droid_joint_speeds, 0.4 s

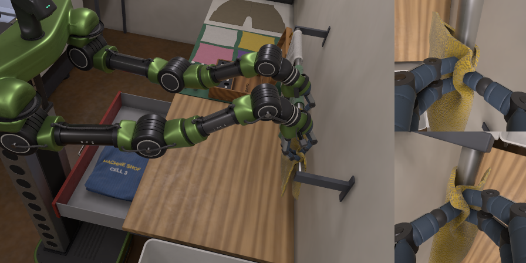R joints -9 88 39 5 -66 167, 895 -95 1388, 36 0 -93, -88 -33 -34, 0, tips 0 -7 141, 12 10 143, -12 7 146. L joints -12 88 37 -13 -66 -166, 894 85 1388, 36 -1 -93, 93 6 36, 1, tips 0 10 142, 12 -9 145, -12 -7 144. Torso joints 637. Base. Camera 665 -817 2128, -8 70 -71, 98 20 9

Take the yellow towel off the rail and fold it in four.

[0.00, 0.01, 0.04, 0.00, -0.05, 0.01, 1.00, 0.000, 0.000, 0.000, 0.000, -0.003, -0.001, 0.000, 0.000, 0.000, 0.00, 0.01, 0.04, 0.01, -0.05, -0.01, 1.00, 0.000, 0.000, 0.000, 0.000, 0.000, 0.000, 0.000, 0.000, 0.000, 0.000, 0.000, 0.000, 0.000]
